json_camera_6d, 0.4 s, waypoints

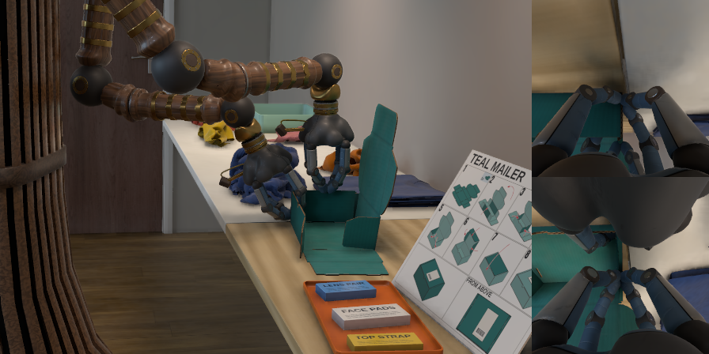R 149 22 2020, 3 97 24, 66 -20 72, 5, tips 0 -11 177, 10 2 177, -1 13 178, -12 -1 177. L 62 87 2028, 46 87 20, -67 18 72, 12, tips 0 12 173, 14 4 172, 0 -20 172, -14 2 173. Base. Camera 1323, 3 -98 -20
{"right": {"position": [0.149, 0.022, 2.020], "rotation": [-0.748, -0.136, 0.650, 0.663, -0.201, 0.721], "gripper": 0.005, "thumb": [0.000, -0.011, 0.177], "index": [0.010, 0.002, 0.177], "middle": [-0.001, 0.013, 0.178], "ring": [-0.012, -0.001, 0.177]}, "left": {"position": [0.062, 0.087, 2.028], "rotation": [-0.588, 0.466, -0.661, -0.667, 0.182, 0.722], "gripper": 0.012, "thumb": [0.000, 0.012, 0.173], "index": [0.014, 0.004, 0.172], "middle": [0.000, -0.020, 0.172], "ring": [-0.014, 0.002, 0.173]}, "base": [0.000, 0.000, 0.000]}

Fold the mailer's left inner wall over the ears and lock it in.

{"right": {"position": [0.146, 0.023, 2.020], "rotation": [-0.747, -0.143, 0.649, 0.664, -0.190, 0.723], "gripper": 0.000, "thumb": [0.000, -0.002, 0.172], "index": [-0.005, 0.000, 0.167], "middle": [0.000, -0.004, 0.167], "ring": [0.003, 0.000, 0.168]}, "left": {"position": [0.067, 0.091, 2.029], "rotation": [-0.582, 0.473, -0.661, -0.667, 0.187, 0.721], "gripper": 0.000, "thumb": [0.000, 0.003, 0.168], "index": [-0.003, 0.000, 0.162], "middle": [0.000, -0.006, 0.165], "ring": [0.002, 0.000, 0.162]}, "base": [0.000, 0.000, 0.000]}
